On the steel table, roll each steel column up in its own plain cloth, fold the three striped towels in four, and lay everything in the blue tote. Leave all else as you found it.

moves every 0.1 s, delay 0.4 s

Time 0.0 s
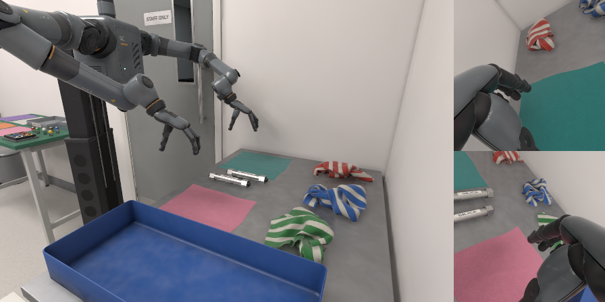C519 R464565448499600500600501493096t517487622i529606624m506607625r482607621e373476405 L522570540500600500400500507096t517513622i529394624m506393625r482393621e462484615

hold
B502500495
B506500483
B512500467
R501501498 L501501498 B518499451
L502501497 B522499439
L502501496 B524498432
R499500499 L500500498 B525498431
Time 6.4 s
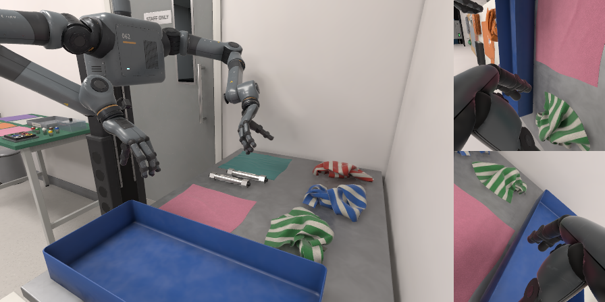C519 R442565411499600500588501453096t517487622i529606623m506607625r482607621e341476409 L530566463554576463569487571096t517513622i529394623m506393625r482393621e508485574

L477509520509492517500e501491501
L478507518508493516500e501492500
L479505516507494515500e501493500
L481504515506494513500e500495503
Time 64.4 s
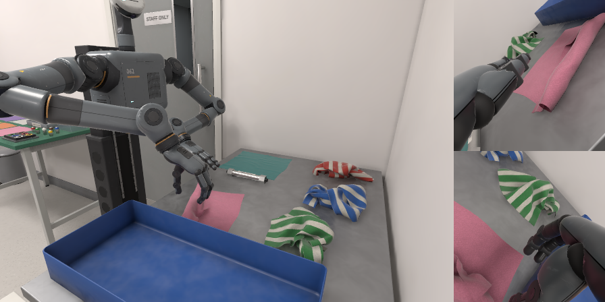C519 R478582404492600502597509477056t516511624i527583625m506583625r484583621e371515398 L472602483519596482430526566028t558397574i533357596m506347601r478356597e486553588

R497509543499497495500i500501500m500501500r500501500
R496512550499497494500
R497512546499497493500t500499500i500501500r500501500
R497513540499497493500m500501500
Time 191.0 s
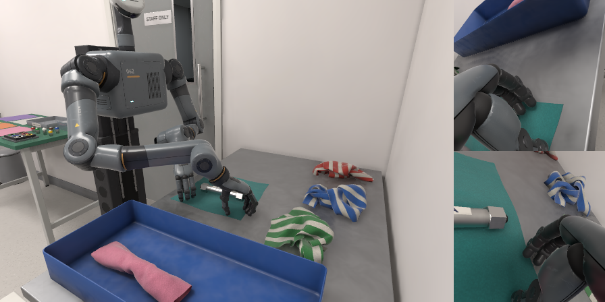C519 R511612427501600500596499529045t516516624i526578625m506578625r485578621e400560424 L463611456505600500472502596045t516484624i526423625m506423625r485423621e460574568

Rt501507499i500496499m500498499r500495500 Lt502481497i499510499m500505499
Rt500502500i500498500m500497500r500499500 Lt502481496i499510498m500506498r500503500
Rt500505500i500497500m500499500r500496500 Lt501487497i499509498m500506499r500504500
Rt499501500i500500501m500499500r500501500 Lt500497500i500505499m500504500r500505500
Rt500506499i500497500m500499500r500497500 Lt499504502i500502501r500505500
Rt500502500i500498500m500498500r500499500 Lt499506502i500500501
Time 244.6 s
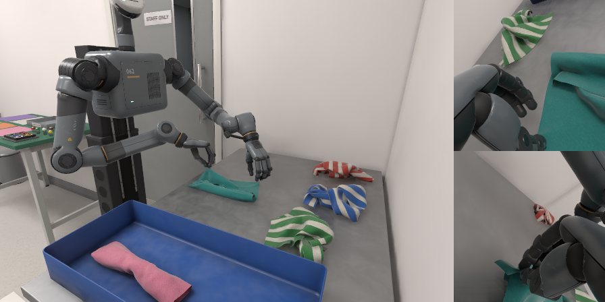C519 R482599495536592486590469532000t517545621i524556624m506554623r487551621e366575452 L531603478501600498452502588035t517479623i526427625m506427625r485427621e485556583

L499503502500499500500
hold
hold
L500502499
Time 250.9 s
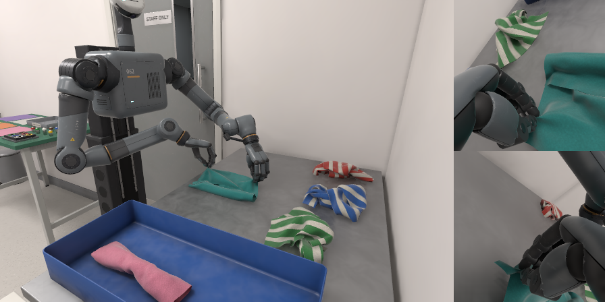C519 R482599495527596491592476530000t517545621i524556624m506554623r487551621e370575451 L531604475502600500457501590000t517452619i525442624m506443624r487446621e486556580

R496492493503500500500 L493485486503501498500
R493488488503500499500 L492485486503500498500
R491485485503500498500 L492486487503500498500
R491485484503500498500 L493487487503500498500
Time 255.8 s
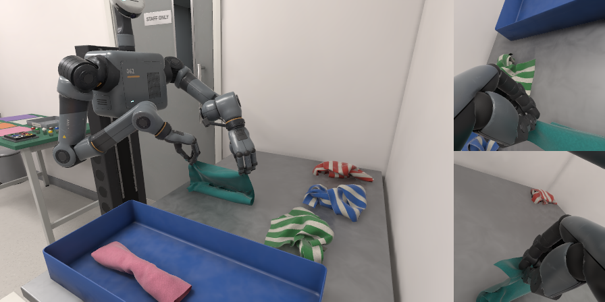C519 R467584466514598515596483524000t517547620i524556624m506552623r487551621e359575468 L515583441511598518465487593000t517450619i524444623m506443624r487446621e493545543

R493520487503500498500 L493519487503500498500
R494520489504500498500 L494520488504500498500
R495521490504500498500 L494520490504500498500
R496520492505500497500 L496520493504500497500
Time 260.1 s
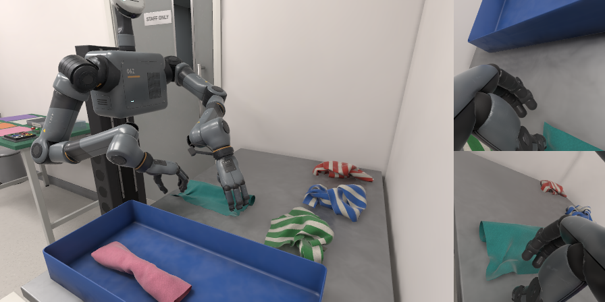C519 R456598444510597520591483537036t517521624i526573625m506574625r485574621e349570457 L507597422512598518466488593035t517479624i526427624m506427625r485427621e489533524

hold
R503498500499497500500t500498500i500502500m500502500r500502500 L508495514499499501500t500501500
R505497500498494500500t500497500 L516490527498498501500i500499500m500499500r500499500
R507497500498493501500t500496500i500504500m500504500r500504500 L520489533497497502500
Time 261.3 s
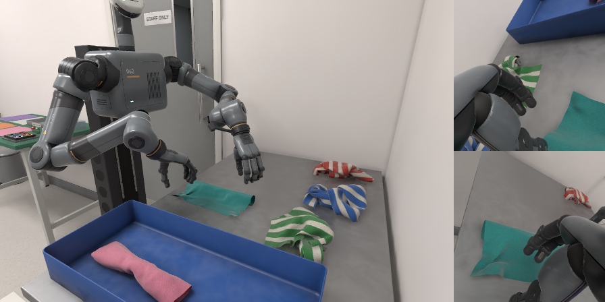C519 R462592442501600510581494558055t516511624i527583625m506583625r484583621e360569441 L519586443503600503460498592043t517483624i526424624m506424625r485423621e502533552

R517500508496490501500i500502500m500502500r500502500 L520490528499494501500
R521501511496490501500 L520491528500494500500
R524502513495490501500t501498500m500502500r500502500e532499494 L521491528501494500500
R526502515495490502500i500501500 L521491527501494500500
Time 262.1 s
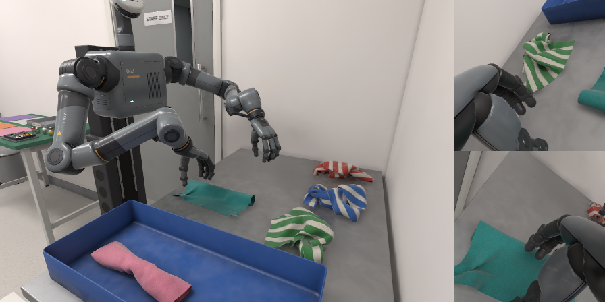C519 R476593448496600498563504578068t517505624i527589625m506589625r484589621e379568432 L536577467500600499448501585044t517484624i526423624m506423625r485423621e504529576

R521511508498495501500 L514496518501496500500
R517515506498496500500 L511497514500497500500
R513517505498497500500 L508497510500497500500
R507516503 L503499505
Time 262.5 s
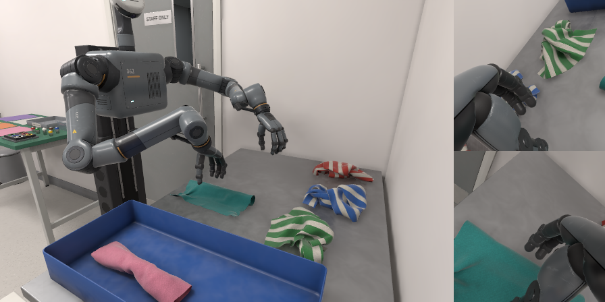C519 R488595454494599491551511585069t517503624i527589625m506590625r484590621e397566431 L544574479501600500439501580044t517484624i526423624m506423625r485423621e504525585

R502514500 L501499502
R500514500
R500513500
R500512501
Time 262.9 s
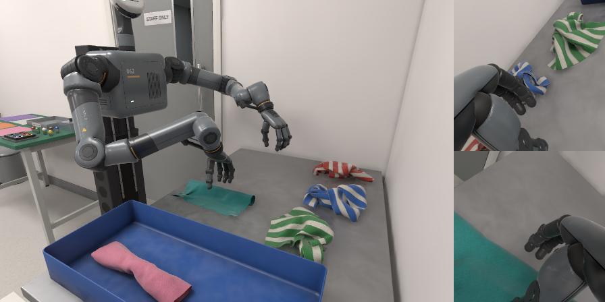C519 R494601456493599488547514587070t517503624i527589625m506590625r484590621e402565432 L548573483500600500436501577044t517484624i526423624m506423625r485423621e503524588

R500510500
R499506500
hold
R500500500
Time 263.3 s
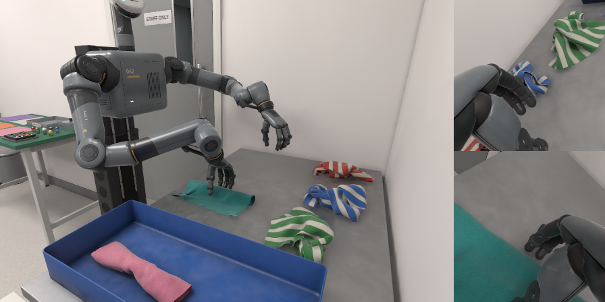C519 R494607456493599488547514587070t517503624i527589625m506590625r484590621e402566433 L548573483500600500436500577044t517484624i526423624m506423625r485423621e503524588

hold
Rt500501500i500498500m500498500r500498500
R500500500502500499500t500503500m500499500
R500501500503500498500t500512500i500493500m500496500r500496500
R500502499504500498500t500503500i500497500
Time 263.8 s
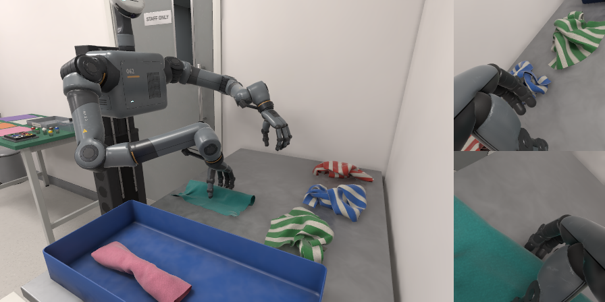C519 R494610456494599488547514587070t517503624i527589625m506590625r484590621e401566433 L548573483500600500436500577044t517484624i526423624m506423625r485423621e503524588

R500502499504500498500t500502500i500498500m500498500r500495500
R500502500504500498500t500512499i499491500m500494500
R500502500504500498500t500503500i500495500m500495500r500496500
R500502499504500498500t500502500m500495500r500497500
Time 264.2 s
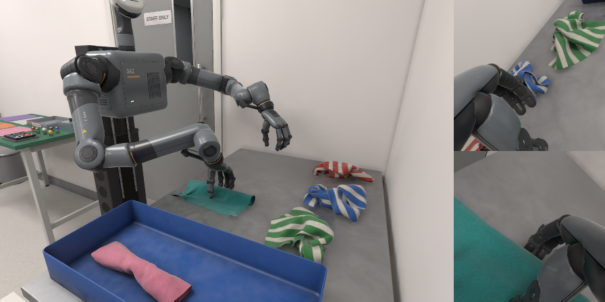C519 R494610456496600492547509588058t517511624i527584625m506586625r484586621e400566433 L548573483500600500436500577044t517484624i526423624m506423625r485423621e503524588

R499502499504500498500i500501500
hold
R500500500501500499500r500499500
hold
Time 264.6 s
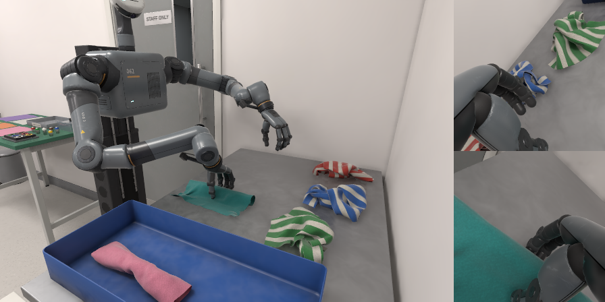C519 R494611456499600498547503588049t517515624i526579625m506581625r484582621e399567434 L548573483500600500436500577044t517484624i526423624m506423625r485423621e503524588

Rt500501500i500499500r500495500
Rt501512498i499493499m500496499r501494500
Rt501523496i499487498m500493499
Rt502529493i499483497m500490498r500496500
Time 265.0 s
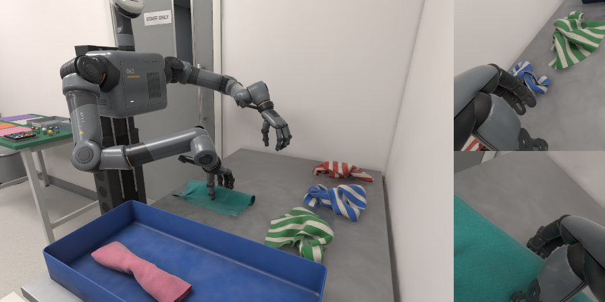C519 R494611456500600500547500588050t517513624i527579625m506580625r484581621e398567434 L548573483500600500436500577044t517484624i526423624m506423625r485423621e503524588

Rt502525492i499485496m500490498r501494500
Rt501514496i499488498m500492499r501493500
Rt501506499i499491499m500496500r501493500
Rt500499501i500496500m500498501
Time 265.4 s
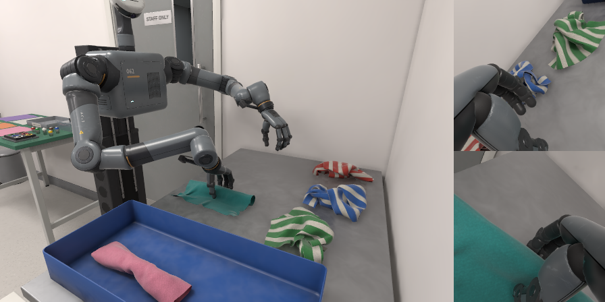C519 R494611456500600500547500588025t517530621i526571624m506574624r485575621e398567434 L548573483500600500436500577044t517484624i526423624m506423625r485423621e503524588

R500500501t500499501m500499501r501494499
Rt500505499i500495499m500498500
R500500501m500497500
Rt501510497i500494499m500497499r500497500
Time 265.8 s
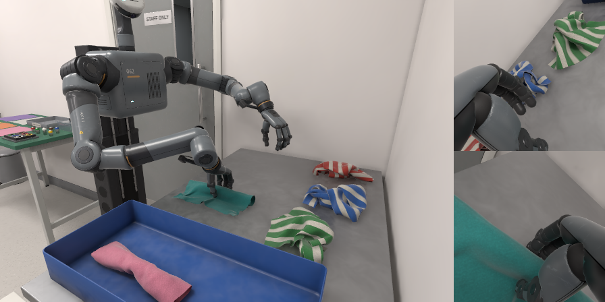C519 R494611456500600500547500588024t517529622i526569624m506570624r485570622e398567434 L548573483500600500436500577044t517484624i526423624m506423625r485423621e503524588

Rt502522493i499488497m500494498
Rt503532488i499482495m500492497r500494498
Rt504533487i498481494m500491497r501493498
hold
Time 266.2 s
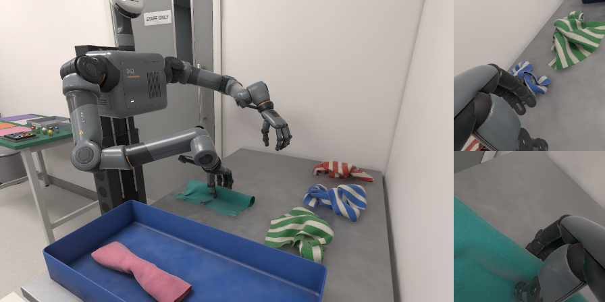C519 R494611456500600500547500588024t517527623i525567624m506568624r486566621e398567434 L548573483500600500436500577044t517484624i526423624m506423625r485423621e503524588

R500500501t504534486i498480493m500490497
hold
Ri498479493
Rt504535486
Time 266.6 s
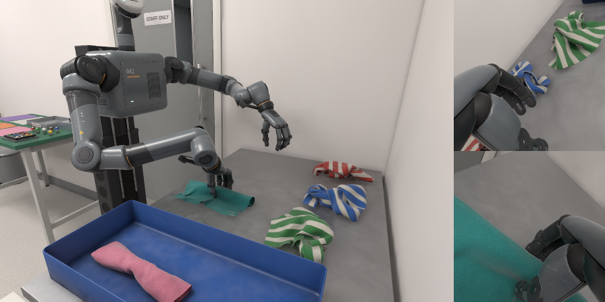C519 R494611456500600500547500588023t517528623i525567624m506567624r486566621e398567434 L548573483500600500436500577044t517484624i526423624m506423625r485423621e503524588

Rm500490497
hold
Ri498479493
Rm500489496
hold
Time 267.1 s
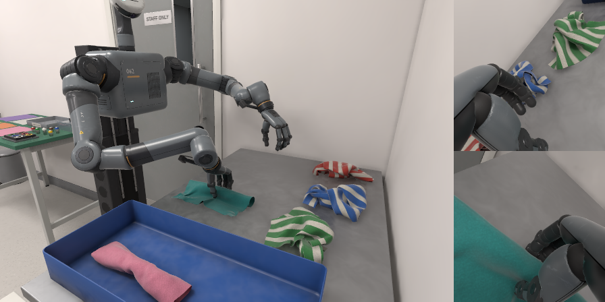C519 R494611456500600500547500588022t517527623i525567624m506566624r486565621e398568434 L548573483500600500436500577044t517484624i526423624m506423625r485423621e503524588

Rt504536485i498478492
hold
hold
hold
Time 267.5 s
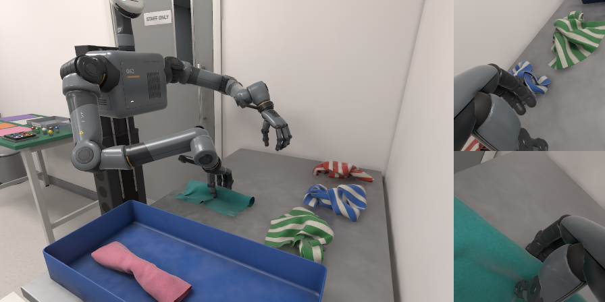C519 R494611457500600500547500588022t517528623i525567625m506566625r486565622e398568434 L548573483500600500436500577044t517484624i526423624m506423625r485423621e503524588

hold
hold
hold
hold
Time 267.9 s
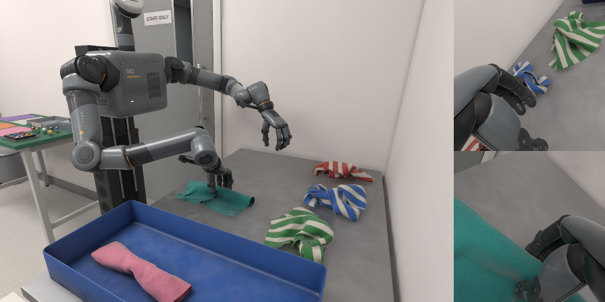C519 R494611457500600500547500588022t517528623i525566625m506566625r486565622e398568434 L548573483500600500436500577044t517484624i526423624m506423625r485423621e503524588

hold
hold
hold
hold
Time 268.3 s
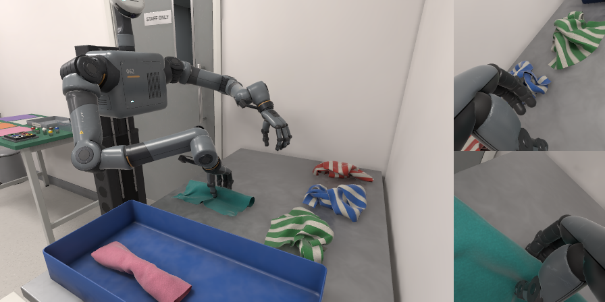C519 R494611457500600500548500588022t517528623i525567625m506566625r486565622e398568434 L548573483500600500436500577044t517484624i526423624m506423625r485423621e503524588

R500497500
R500493500
R501489500
R500486499
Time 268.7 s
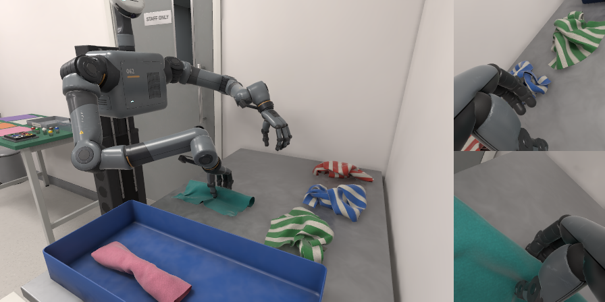C519 R494611457500600500548500588022t517528623i525566625m506566624r486565621e398568434 L548573483500600500436500577044t517484624i526423624m506423625r485423621e503524588

R500485499
R499485498
R499485497501500500500r500494498
R498483495502500499500m500488495
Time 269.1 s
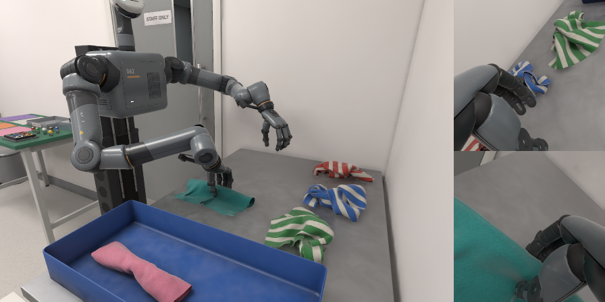C519 R494609456500600500548500588022t516528623i525566625m506566625r486565621e398567433 L548573483500600500436500577044t517484624i526423624m506423625r485423621e503524588

R497481493503500499500m500490496
R496480491503500498500i499485495e498499498
R496478490503499498500
R496478491
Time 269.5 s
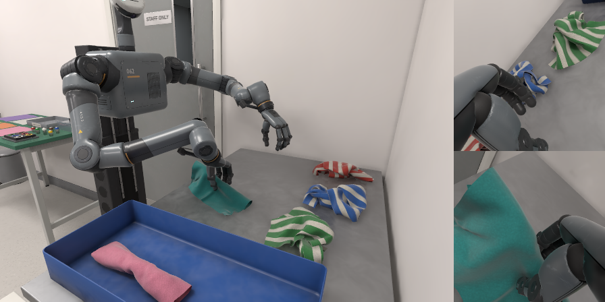C519 R494603456500600501547499588012t517534622i525560623m506564624r486564621e398566432 L548573483500600500436500577044t517484624i526423624m506423625r485423621e503524588

R498484494501500499500
Rt504531487m500489497
R499499500
Rt504531486i499486495m500489496
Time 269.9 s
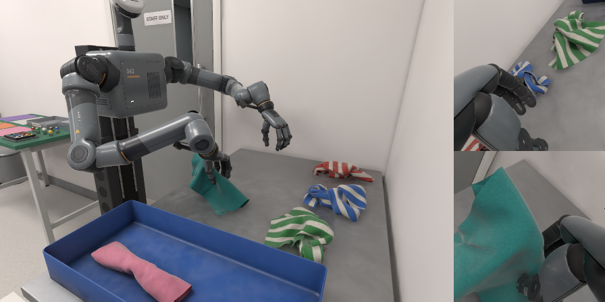C519 R493594451503600506547494588010t517534622i524557622m506564624r486564621e397565430 L548573483500600500436500577044t517484624i526423624m506423625r485423621e503524588

Rt504532485m500488495
Ri499485494
hold
hold
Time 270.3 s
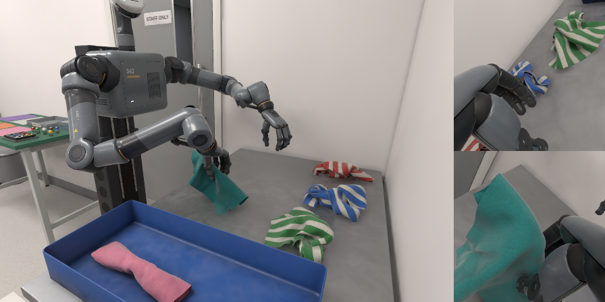C519 R492592451503600506547493588010t517534622i524557622m506564625r486564621e397565430 L548573483500600500436500577044t517484624i526423624m506423625r485423621e503524588

hold
hold
Rm500488496
Ri499490496
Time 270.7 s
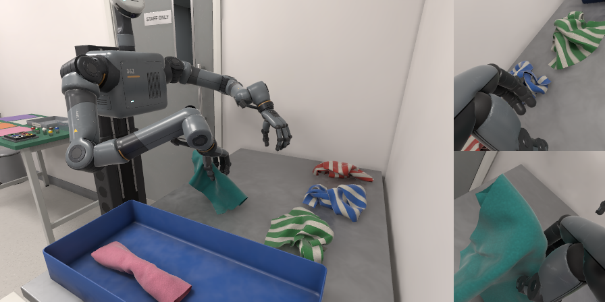C519 R492592451503600506547493588010t518534622i524557622m506564624r486564621e397565430 L548573483500600500436500577044t517484624i526423624m506423625r485423621e503524588

hold
hold
hold
hold
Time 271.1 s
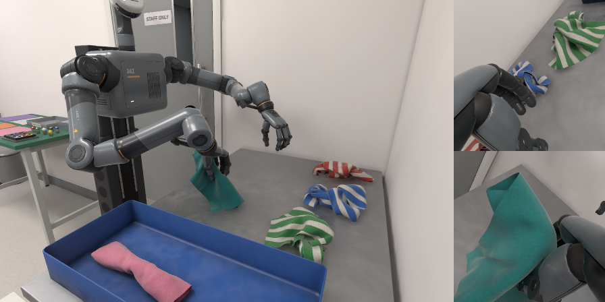C519 R492592451503600506547493588007t518535622i524553621m506564624r486563621e397565430 L548573483500600500436500577044t517484624i526423624m506423625r485423621e503524588

hold
hold
R497502501499500500500
R495507503
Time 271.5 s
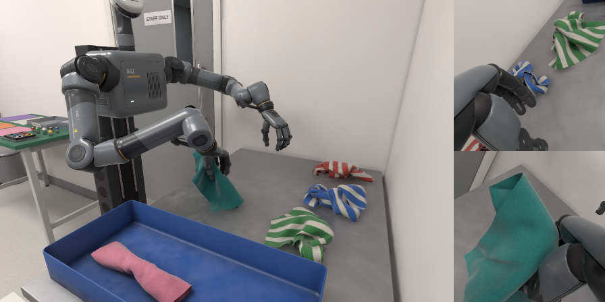C519 R492592451503600506547493588006t518536622i524553621m506564625r486563621e397565430 L548573483500600500436500577044t517484624i526423624m506423625r485423621e503524588

R494509504499500500500
R494509504499500500500
R493509504499500500500
R493509504498500501500
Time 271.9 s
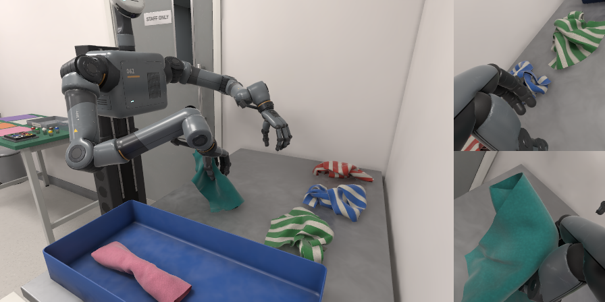C519 R492592451503600506547493588006t518536622i524553621m506564625r486563621e397565430 L548573483500600500436500577044t517484624i526423624m506423625r485423621e503524588

R493510504t503530486
R494511504499500501500i499489496m500489496
R494511504499500501500
R495510504498500501500i499487495r500495498
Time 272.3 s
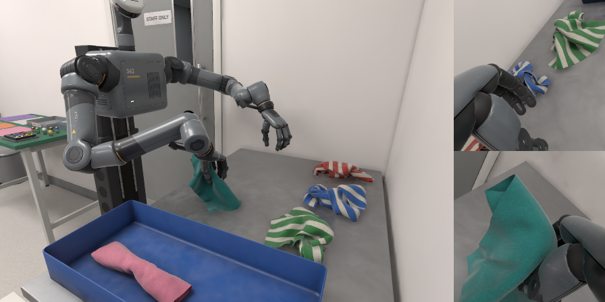C519 R489597452503600505547494588005t518536622i524553621m506563625r486564621e394566431 L548573483500600500436500577044t517484624i526423624m506423625r485423621e503524588

R496510503m500493497
R497510503t504527487
R497509502r500496499
R497508502500500501500
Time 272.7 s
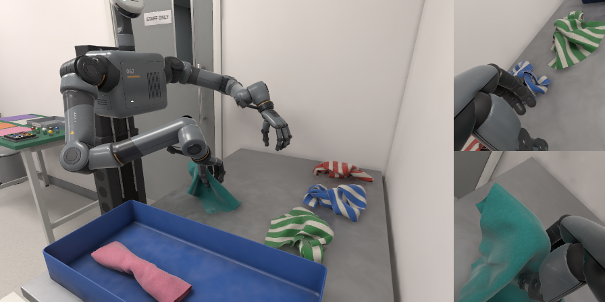C519 R487602454501600502547497588001t518539621i524555622m506558623r486565621e391567432 L548573483500600500436500577044t517484624i526423624m506423625r485423621e503524588

R497508502
R498507502
R499507502
R500506501i499484493r500496499
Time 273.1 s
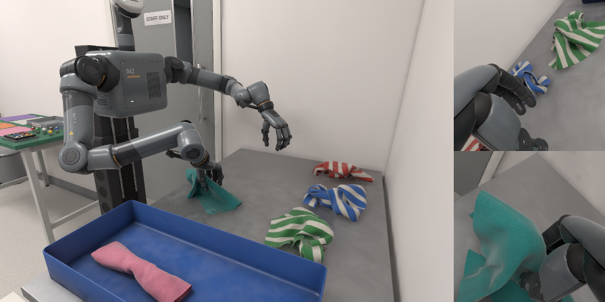C519 R485606455501600501547499588000t517540621i524556623m506555622r486564621e389568433 L548573483500600500436500577044t517484624i526423624m506423625r485423621e503524588

R500504501
Rr500496499
R499499500
R499499500500500501500
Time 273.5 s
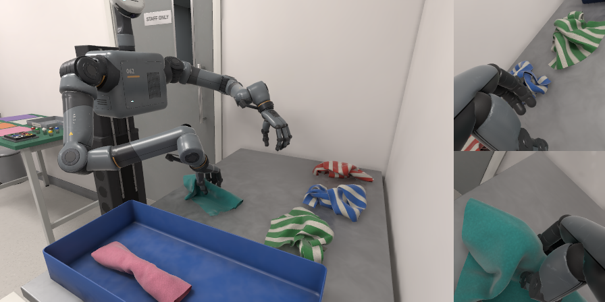C519 R484610456500600501547499588000t517541620i524556623m506555622r486564621e388569434 L548573483500600500436500577044t517484624i526423624m506423625r485423621e503524588

hold
R500499500
Rr500496499
hold
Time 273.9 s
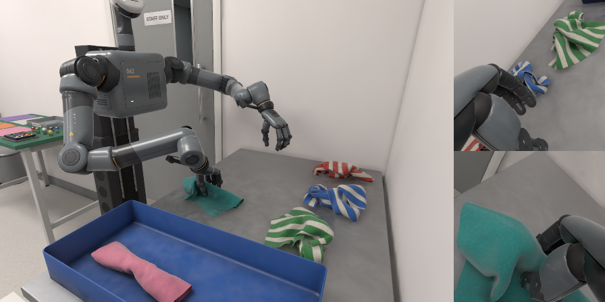C519 R484611456500600501547499588000t517541620i524556623m506555622r486563620e388569434 L548573483500600500436500577044t517484624i526423624m506423625r485423621e503524588

hold
R500500500500500500500i499485494
Rt503517493i499490496m500499499r500498499
Rt501501500i500501500m500505501r500501500
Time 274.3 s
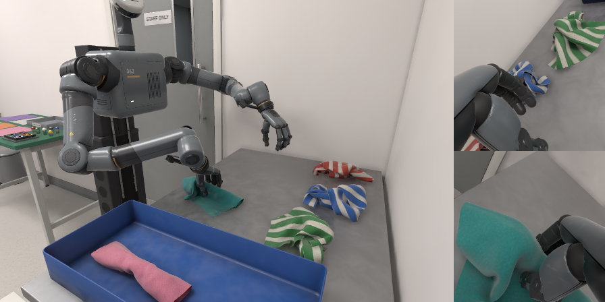C519 R484611456500600500547500588000t517541620i524556623m506555622r486562621e388569434 L548573483500600500436500577044t517484624i526423624m506423625r485423621e503524588

Rt500489503i501508501m500510502r500503500
Rt500486504i501509502m500510503
Rt500486503i501509502m500506502r500502500
Rt500492501
hold
Rt500500499i500500499m500501499r500501500
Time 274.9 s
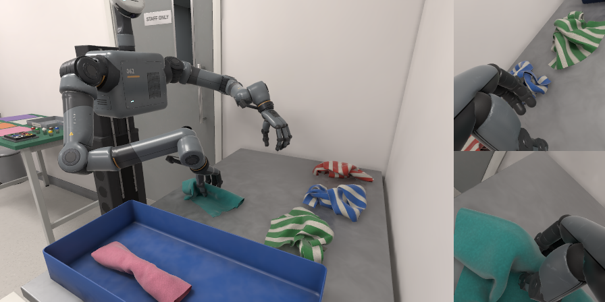C519 R484611456500600500547500588010t517535622i525561624m506562624r486566621e388569434 L548573483500600500436500577044t517484624i526423624m506423625r485423621e503524588

Rm500502499r500502500
hold
Rt500501500
Rt500498500i500503500m500503500r500503500
hold
